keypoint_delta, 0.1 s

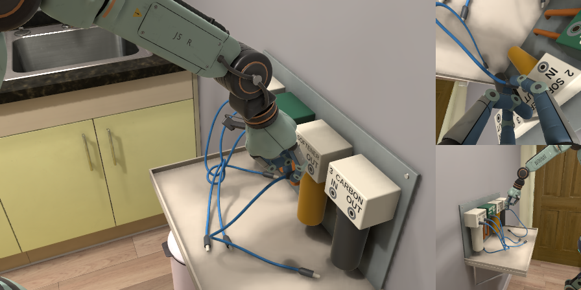R 122 511 630, 37 92 14, 85 -40 35, 20, tips 0 28 102, 12 5 148, -12 5 148. Camera 1564, -1 58 82, 100 2 0

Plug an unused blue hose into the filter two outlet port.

R509500503513494505487506495t500500500i484497493m516497493
